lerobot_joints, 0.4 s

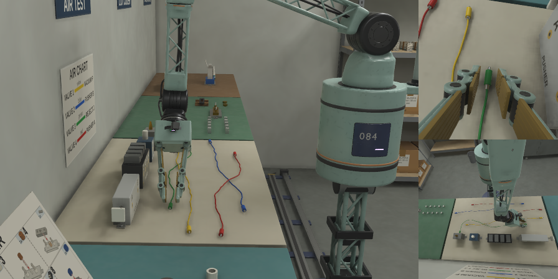R joints 86 65 113 -88 -43 4, 311 -672 889, 68 0 -74, -2 -100 -1, 28. Torso joints 342. Base. Camera 1775 -593 1484, -96 2 -27, 2 100 2
{"j1.pos": 85.6, "j2.pos": 64.8, "j3.pos": 112.7, "j4.pos": -87.9, "j5.pos": -42.5, "j6.pos": 4.3, "grip.pos": 16, "t1.pos": 342.4, "forward.pos": 0.0, "left.pos": 0.0, "turn_left.pos": 0.0}

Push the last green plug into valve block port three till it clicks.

{"j1.pos": 85.4, "j2.pos": 65.9, "j3.pos": 112.4, "j4.pos": -86.0, "j5.pos": -42.5, "j6.pos": 2.1, "grip.pos": 16, "t1.pos": 342.4, "forward.pos": 0.1, "left.pos": -0.1, "turn_left.pos": 0.0}
